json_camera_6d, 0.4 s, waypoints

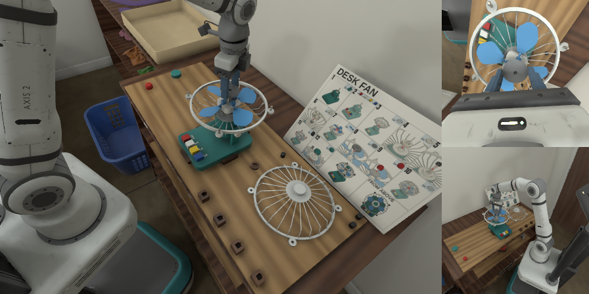R 26 -169 696, -3 62 78, 47 -68 56, 54. Base. Camera 674, 3 -63 -78
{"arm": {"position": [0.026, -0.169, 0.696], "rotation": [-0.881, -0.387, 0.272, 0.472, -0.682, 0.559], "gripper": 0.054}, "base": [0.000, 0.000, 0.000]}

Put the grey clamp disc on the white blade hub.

{"arm": {"position": [0.026, -0.167, 0.697], "rotation": [-0.881, -0.386, 0.274, 0.473, -0.680, 0.560], "gripper": 0.045}, "base": [0.000, 0.000, -0.001]}
